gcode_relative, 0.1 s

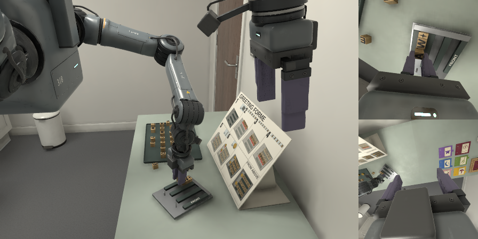R 512 -358 532, 15 -1 -99, -1 -100 1, 94. L 378 73 55, -8 12 -99, 53 -84 -14, 21. Base. Camera 348 -714 697, 4 89 -45, 100 -6 -2

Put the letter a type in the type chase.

T2 G91 G1 X-0.2 Y0.0 Z-4.0 A0.0 B0.0 C0.0 S12.3
